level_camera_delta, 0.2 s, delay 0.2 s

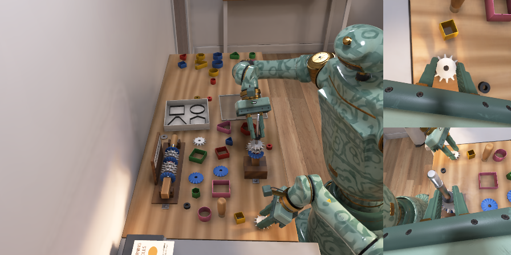R 176 761 930, 11 70 -70, -99 0 -15, 21. L 167 916 703, -52 83 19, 32 -2 95, 37. Base. Camera 937, -4 61 79, 100 6 0

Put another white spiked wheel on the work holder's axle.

R499526500500500500516 L500502500500500499495 B500500500
